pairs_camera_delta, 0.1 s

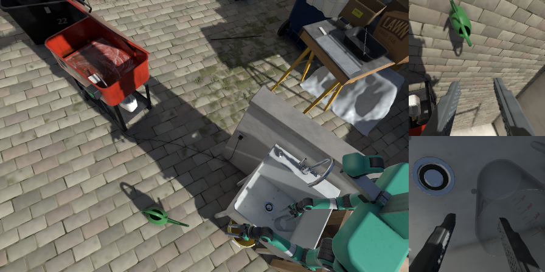R 584 579 1582, -36 58 73, 49 78 -38, 56. L 147 567 1310, -76 17 63, -40 64 -66, 44. Base. Camera 1730, 13 -43 -90

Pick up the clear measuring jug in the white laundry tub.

R: position x=-8 y=+13 z=+18 rotation rx=+0.2 ry=+0.1 rz=+0.1 | L: position x=+0 y=+0 z=+0 | base forward=+0 left=+0 turn_left=+0.0
